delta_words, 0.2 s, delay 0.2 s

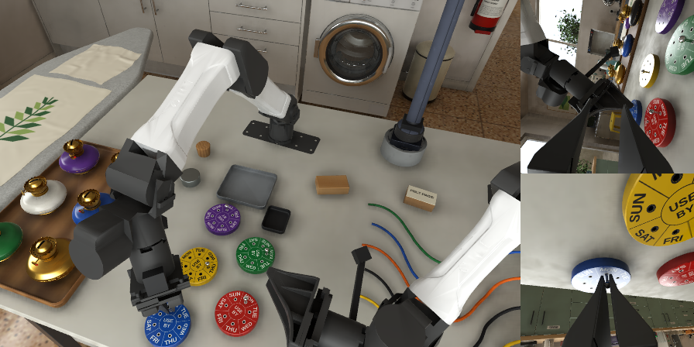R -152 577 252, 18 87 -47, 93 0 36, 6. L 22 507 263, -92 -1 40, 0 100 0, 36. Camera 604, 0 72 70, 100 0 0

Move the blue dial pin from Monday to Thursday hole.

R right 1 up 3 away 1 tipaway 0 close 6 L left 1 down 1 near 1 tipaway 0
